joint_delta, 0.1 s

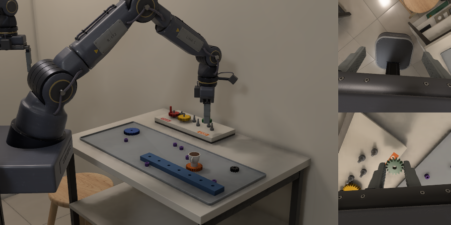R joints 53 37 -12 71 -2 55 38, 310 -669 87, 0 0 -100, -99 15 0, 34. L joints -34 33 -6 91 -16 67 37, 445 27 242, 0 0 -100, 0 -100 0, 110. Torso joints 538. Base. Camera -1173 -499 615, 95 -2 -32, -3 -100 -1

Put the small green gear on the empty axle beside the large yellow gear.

R447545495430495533558467 B500500500
